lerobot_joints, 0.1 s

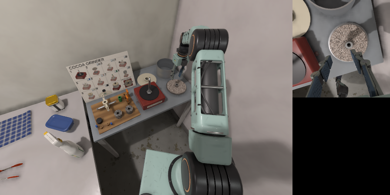R joints -5 59 -4 61 4 60 -30, 676 32 152, 0 0 -100, 52 -86 0, 56. Torso joints 334. Base. Camera -8 147 769, 58 10 -81, 17 -99 0
{"j1.pos": -4.7, "j2.pos": 58.7, "j3.pos": -3.7, "j4.pos": 61.0, "j5.pos": 3.6, "j6.pos": 60.3, "j7.pos": -30.0, "grip.pos": 40, "t1.pos": 334.1, "forward.pos": 0.0, "left.pos": 0.0, "turn_left.pos": 0.0}

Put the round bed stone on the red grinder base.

{"j1.pos": -3.8, "j2.pos": 62.0, "j3.pos": -3.5, "j4.pos": 59.0, "j5.pos": 3.6, "j6.pos": 58.8, "j7.pos": -30.8, "grip.pos": 40, "t1.pos": 334.1, "forward.pos": 0.0, "left.pos": 0.0, "turn_left.pos": 0.0}
